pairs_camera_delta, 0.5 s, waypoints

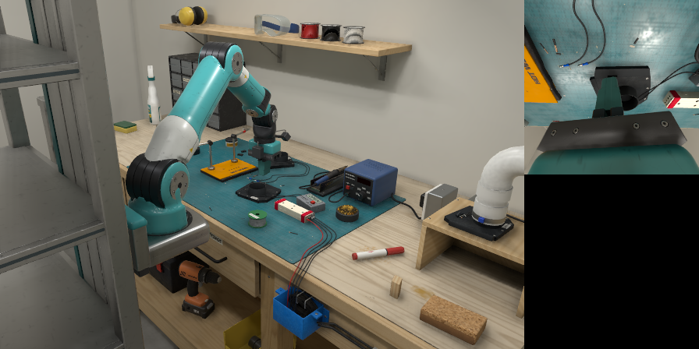R 8 -14 1480, 0 92 39, 82 22 -53, 0. Camera 1537, 0 -92 -39

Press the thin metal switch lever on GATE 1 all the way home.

position x=+0 y=+27 z=+12 rotation rx=+0.0 ry=-0.4 rz=-0.2 grip=+1
